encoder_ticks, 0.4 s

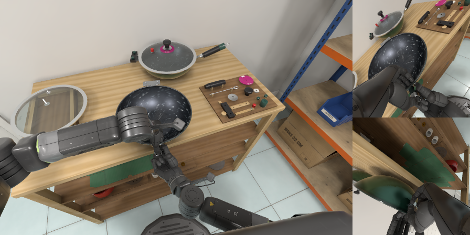R joints -3 22 -56 107 -63 -37 -96, 383 -11 71, 87 27 42, 36 24 -90, 0, tips 18 36 106, 19 56 108, 7 43 69, -10 41 61, -21 40 55. L joints 60 25 -81 115 40 -86 78, 367 -4 91, -23 -7 -97, -96 17 21, 35, tips 15 -22 124, 21 -74 125, 3 -69 125, -13 -69 121, -28 -70 109. Torso joints 387. Base. Head -10 52. Camera 64 -13 632, 60 -11 -79, -17 -98 0
2019,2293,1413,3269,1331,1628,956,0,18,36,106,19,56,108,7,43,69,-10,41,61,-21,40,55,2725,2327,1121,3351,2502,1073,2938,35,15,-22,124,21,-74,125,3,-69,125,-13,-69,121,-28,-70,109,387,0,0,2048,1935,2640

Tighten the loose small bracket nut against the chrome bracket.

2020,2293,1413,3269,1333,1628,955,4,17,33,106,20,61,108,7,43,72,-10,41,64,-21,40,57,2723,2328,1120,3348,2504,1075,2936,20,14,-29,123,21,-71,125,3,-66,124,-12,-67,121,-27,-70,109,386,0,0,2048,1935,2640
